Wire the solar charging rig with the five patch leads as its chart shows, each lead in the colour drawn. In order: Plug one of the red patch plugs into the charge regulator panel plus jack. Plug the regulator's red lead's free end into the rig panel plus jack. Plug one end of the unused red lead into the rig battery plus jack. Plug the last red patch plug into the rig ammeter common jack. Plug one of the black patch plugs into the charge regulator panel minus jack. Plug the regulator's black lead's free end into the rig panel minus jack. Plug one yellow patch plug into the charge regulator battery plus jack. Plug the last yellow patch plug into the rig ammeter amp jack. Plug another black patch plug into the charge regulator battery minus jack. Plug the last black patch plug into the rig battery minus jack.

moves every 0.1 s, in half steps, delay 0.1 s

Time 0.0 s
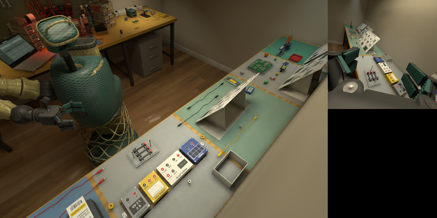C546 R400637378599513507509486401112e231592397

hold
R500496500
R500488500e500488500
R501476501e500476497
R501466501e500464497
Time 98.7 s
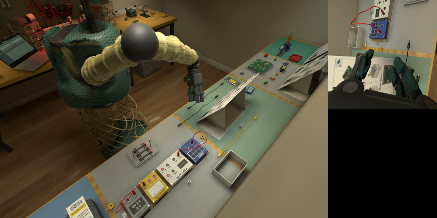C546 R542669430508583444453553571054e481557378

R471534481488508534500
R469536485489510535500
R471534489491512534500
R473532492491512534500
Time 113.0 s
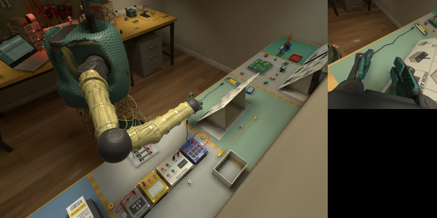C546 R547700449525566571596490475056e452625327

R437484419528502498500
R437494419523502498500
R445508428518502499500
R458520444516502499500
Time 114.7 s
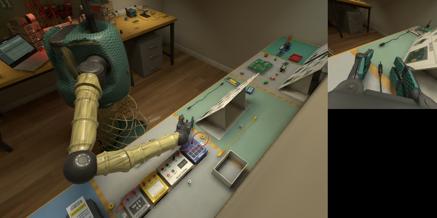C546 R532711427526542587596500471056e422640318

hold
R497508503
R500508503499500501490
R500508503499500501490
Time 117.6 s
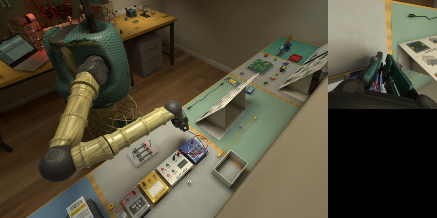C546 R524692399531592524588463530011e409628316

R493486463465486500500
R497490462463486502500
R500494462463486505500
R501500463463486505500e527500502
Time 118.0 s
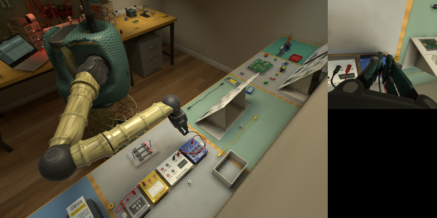C546 R522689391531595501583473548011e410627316

R502508465463486505500
R502524468464486506500
R502536473466488508500
R502540484474490505500
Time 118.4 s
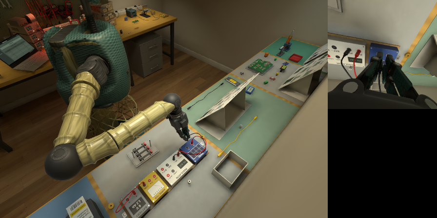C546 R523691382529593479578490562011e415626317

R500534494484494504500
R497520500
hold
hold
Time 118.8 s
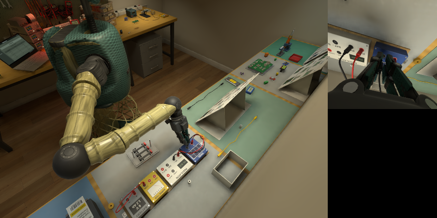C546 R523698380528590468575500566011e420627318

hold
hold
hold
hold
R500504503503500497500
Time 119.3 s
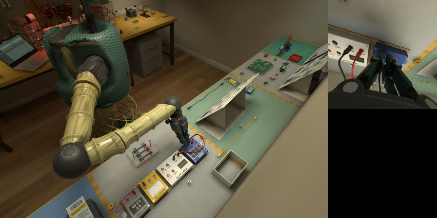C546 R523698380528591468575500566011e420627317

R501510504504500496500
R501514504
R500514503503500497500
R500512503
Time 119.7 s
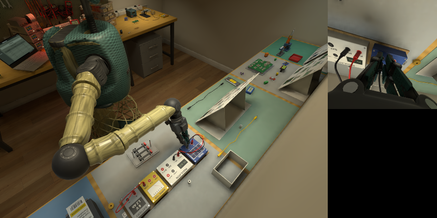C546 R524700380530591470575497566011e419627317

R499510501
hold
hold
hold
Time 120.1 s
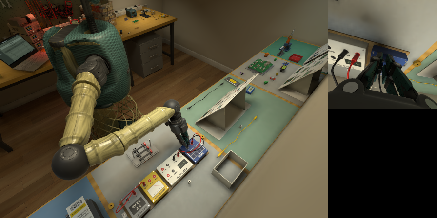C546 R524702380530591471575496566011e419628317

hold
hold
R501508501
R501516501
R501524501
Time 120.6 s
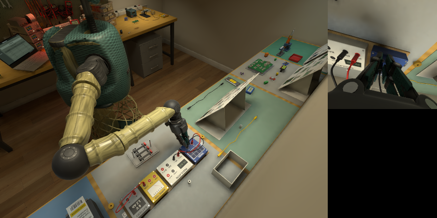C546 R524703380530591470576496565011e419628317

R501528501
R501526501
hold
R500518500504498504500
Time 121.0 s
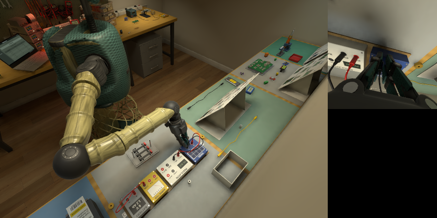C546 R523705380532590469576496565011e420628317

R500512500
R501504501
R501498501
R501496501
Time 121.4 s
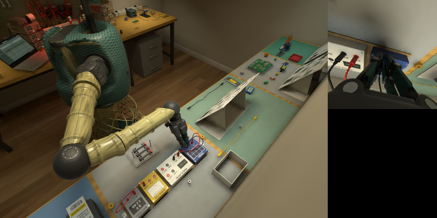C546 R523705380530590470575497566011e420628317

hold
hold
R501498501500500500513
hold
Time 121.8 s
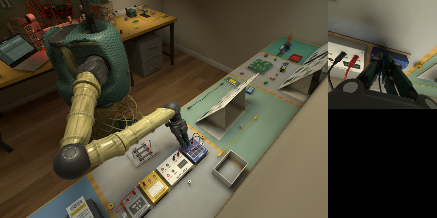C546 R524705380530591470575497566012e420628317

hold
hold
R501486504503500497500
R501464510507502496500
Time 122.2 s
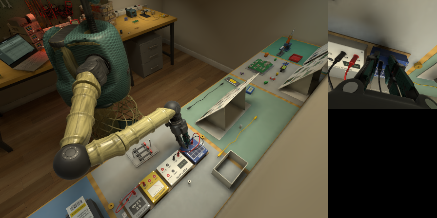C546 R524704380530591471575496566024e420628317

R512440516514508495500
R532422519524512494500
R553420516531514492503
R566432509534514492500
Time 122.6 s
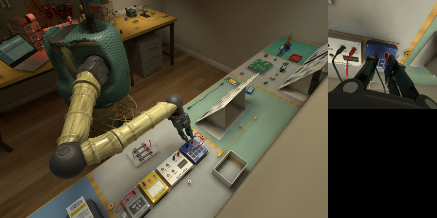C546 R528690384532593482579484559024e418626317

R573446505536514491508e517494503
R579454505536514491500e524494505
R579462502536514494513e531494507
R581468501536514494500
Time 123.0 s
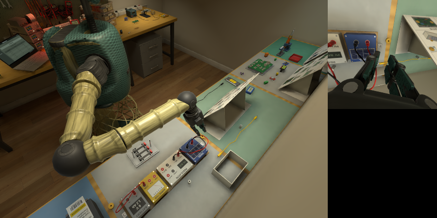C546 R545679385536593503583466544028e422623318

R583474501537514495508
R585476500535516497500
R583480501534514498505
R585486502535514500500
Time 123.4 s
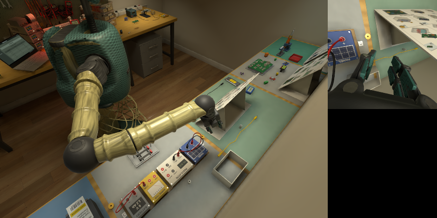C546 R563673385539589524587456524047e430621320

R585492502537514501507
R585498505537514501500
R586504510535516502500e559522519
R586508515534516504500e566524523
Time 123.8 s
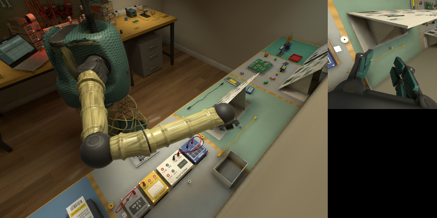C546 R581671386540581543589455502056e442621324

R590518525535514505500
R591522535534516507500
R592528545532516508500
R592532554531516507500
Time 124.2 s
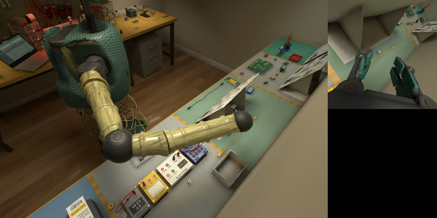C546 R601674393541570558591462481056e458626330

R590534561529516508500
R586534565527516508500
R583536570524516508500
R581538572524516508500
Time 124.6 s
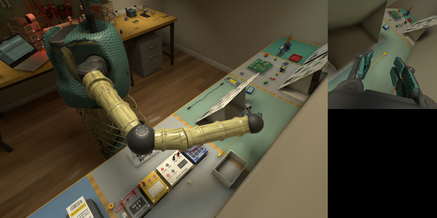C546 R620680406544559568590474464056e475634341

R579542572524516508500
R576546571522514509500
R567552566522512509500
R555556555524512508500e546570561
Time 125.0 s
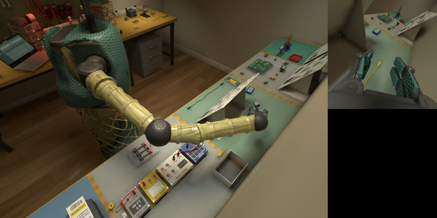C546 R637688421547550573587489452056e491643355

R536554538520510506500e526568545
R518544519513506505500e513552529
R507528507507504502500e505530514
R501514504503502500500
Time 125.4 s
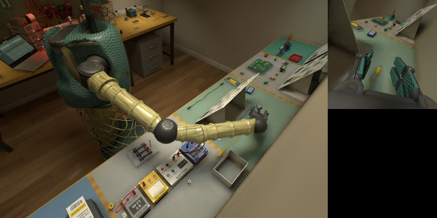C546 R644698427549543576584500446056e498656366

hold
hold
hold
hold
hold
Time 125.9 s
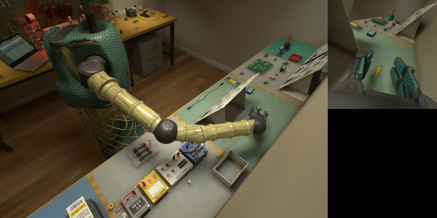C546 R644699428549542576584500446056e498657367

R503512506500498500492
R508526512500494500478
R514542520500492500500e521538543
R515550522500490500490e527542555
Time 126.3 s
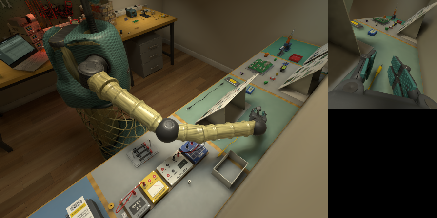C546 R645703429547542578586500448034e500659369

R509550516e520534544
R505536506
R500522503
R500508500
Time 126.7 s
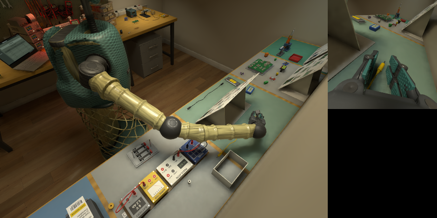C546 R647713432544542579587500451032e503666378

hold
hold
R501506501499500501490
R500506503499498501490
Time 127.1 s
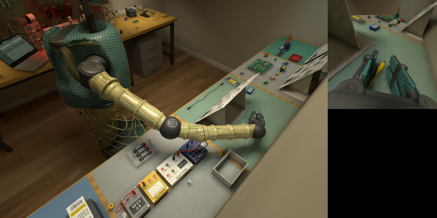C546 R647713432544542579587500451032e503667379

R500506503500498500470
R500506503500500500500
hold
R500506500
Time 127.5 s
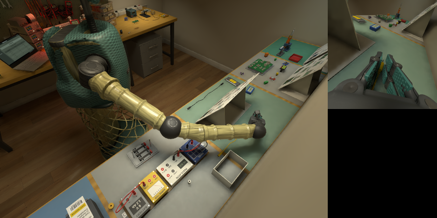C546 R647713432544542580588500452012e504667379

hold
hold
R500500500
R500492497
R499474496497500500500
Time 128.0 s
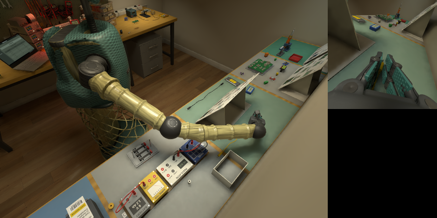C546 R647713432544542580588500452011e504667379

R497454494497502500500
R493436490494502500500
R488428484492500500500
R482418475492500500500
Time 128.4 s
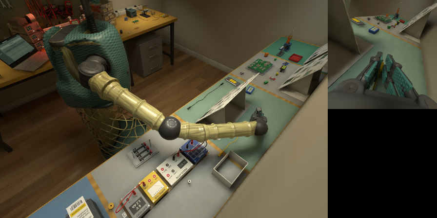C546 R647704430545544578587498451011e502662374

R477414470489500500500
R470410465486500500500
R464408462486498500500
R460408461484498501500
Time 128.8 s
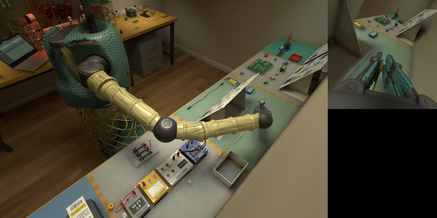C546 R642686424546550573587493451011e497649363

R457410461483498500500
R453410462480496497500
R446414463476494495500
R440416466472492494500
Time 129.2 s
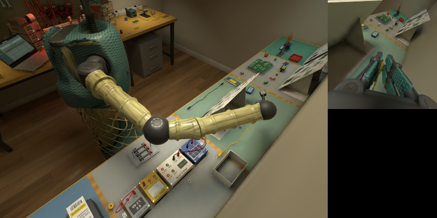C546 R633666415546558567587486453011e488635352

R436418470471492492500
R433420473469490491500
R431422474468490489500
R433426475468488492500
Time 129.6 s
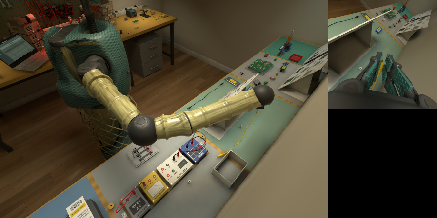C546 R619649407547568556588470462011e477621342

R433426478468486492500
R434430485469486493500
R435430490469484493500
R438434498470482495500
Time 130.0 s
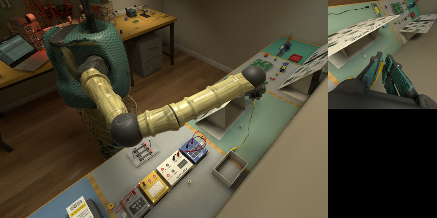C546 R604633402548576543587456479011e465611336

R439436503469482496500
R440438504469480496500
R440438504470480498500
R439440505472480499500
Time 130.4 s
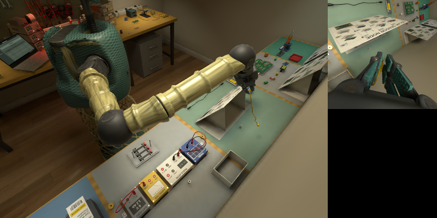C546 R591619401548582531586450501011e458603334

R438442507470480498500
R436448511472478499500
R433456514472478499500
R430466519473476501500
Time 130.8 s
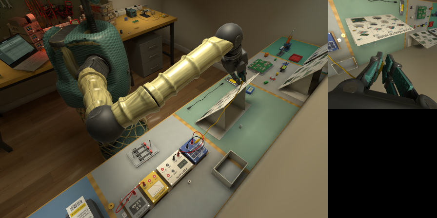C546 R577607401546587519583450524011e452597332

R429474523474476502500
R427478528473476503500
R424482530473474503500
R424484533476474504500e487492498
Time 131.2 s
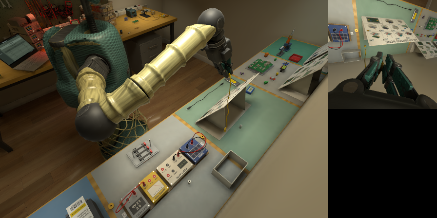C546 R561602405544589509577457547011e447593331

R424486536477474505500
R425494540479474506500
R424498547479474506500
R422504554481472507500
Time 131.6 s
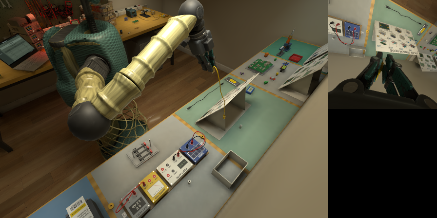C546 R544599412541591501567469568011e443591330

R422508560483472508500
R425514563484472507500
R429516564487472507500
R436520563487472507500e515488510
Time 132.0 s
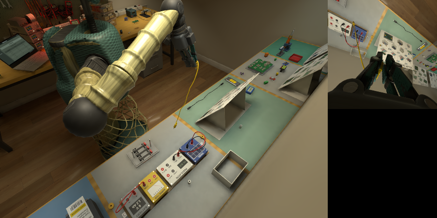C546 R527601424539592496553481583011e442587331

R443524562487474507500e522488512
R453530561490476507500
R460530557493478504500
R468526547494480503500
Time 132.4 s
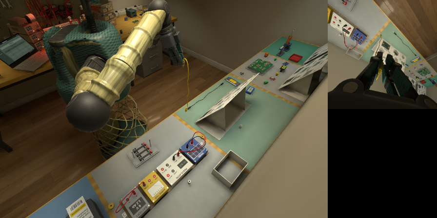C546 R515606436537593494537491593011e445584334

R475522537496484501500
R484516526497490503500
R491510517499494501500
hold
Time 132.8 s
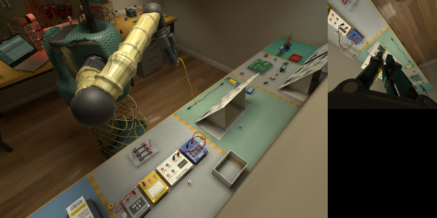C546 R509611444536593495526495596011e448582336

R497500503
hold
hold
hold
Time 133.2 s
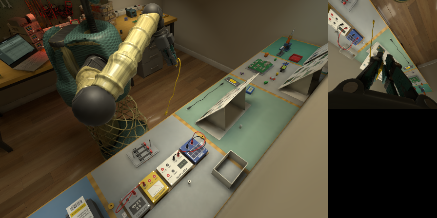C546 R508612445536593495525495597011e448582336

hold
hold
hold
hold
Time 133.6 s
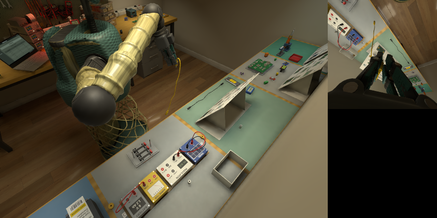C546 R508612445536593495525495597011e449582336

hold
hold
hold
hold
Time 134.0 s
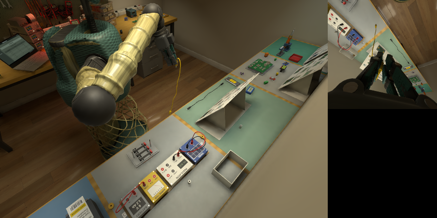C546 R508612445536593495525495597011e449582336

hold
hold
hold
hold
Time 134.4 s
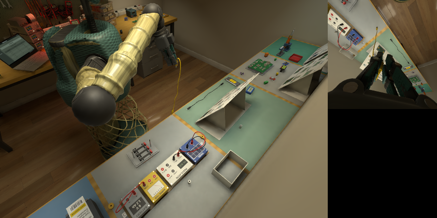C546 R508612445536593495525495597011e449582336

hold
hold
hold
hold
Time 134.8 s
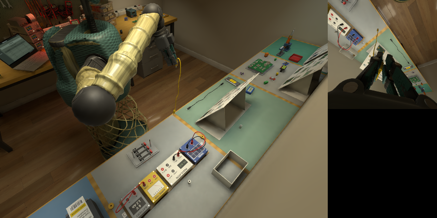C546 R508612445536593495525495597011e449582336

hold
hold
hold
hold
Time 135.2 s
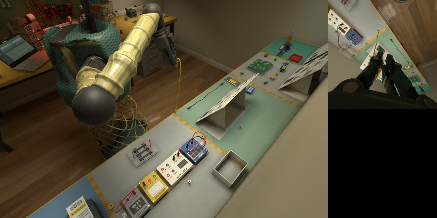C546 R508612445536593495525495597011e449582336

hold
hold
hold
hold
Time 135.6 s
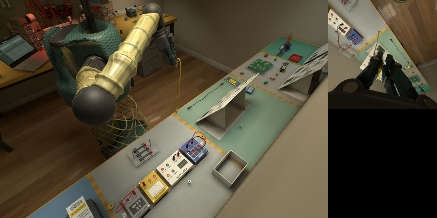C546 R508612445536593495525495597011e449582336

hold
hold
hold
hold
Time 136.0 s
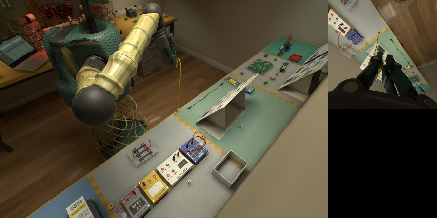C546 R508612445536593495525495597011e449582336

hold
hold
hold
hold
